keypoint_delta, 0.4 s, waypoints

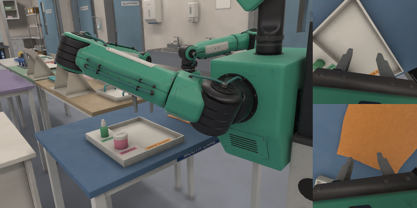R 136 371 1245, 0 100 1, 96 0 -27, 56. L -74 371 1080, 0 100 0, 99 0 -15, 56. Base. Camera 1298, -2 31 95, 100 6 0

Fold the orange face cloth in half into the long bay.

R591524541512500523488501473 L630524566488501467512501529 B500500500
